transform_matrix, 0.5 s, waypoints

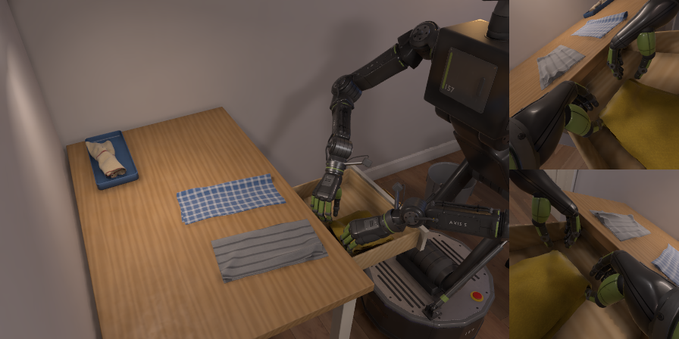R 478 -53 722, 1 25 -97, 89 44 12, 27, tips 15 26 124, 21 67 125, 4 67 125, -13 68 122, -27 70 109. L 478 74 725, -1 -25 -97, -88 46 -11, 25, tips 15 -27 124, 21 -67 125, 4 -67 125, -12 -67 122, -27 -70 109. Base. Camera 1094 753 1672, -32 -73 -60, -91 42 -4
right matrix: -0.458 0.889 0.008 0.478 0.861 0.442 0.250 -0.053 0.219 0.121 -0.968 0.722; gripper: 0.027; thumb: 0.015 0.026 0.124; index: 0.021 0.067 0.125; middle: 0.004 0.067 0.125; ring: -0.013 0.068 0.122; little: -0.027 0.070 0.109
left matrix: -0.473 -0.881 -0.009 0.478 -0.853 0.460 -0.246 0.074 0.221 -0.109 -0.969 0.725; gripper: 0.025; thumb: 0.015 -0.027 0.124; index: 0.021 -0.067 0.125; middle: 0.004 -0.067 0.125; ring: -0.012 -0.067 0.122; little: -0.027 -0.070 0.109
base: 0.000 0.000 0.000

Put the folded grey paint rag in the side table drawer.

right matrix: -0.447 0.894 -0.035 0.473 0.867 0.442 0.231 -0.056 0.222 0.073 -0.972 0.802; thumb: 0.015 0.025 0.124; index: 0.021 0.068 0.125; middle: 0.004 0.068 0.125; ring: -0.012 0.068 0.122; little: -0.027 0.069 0.109
left matrix: -0.460 -0.886 -0.053 0.473 -0.858 0.460 -0.228 0.075 0.226 -0.060 -0.972 0.805; ring: -0.012 -0.068 0.122; little: -0.027 -0.069 0.109
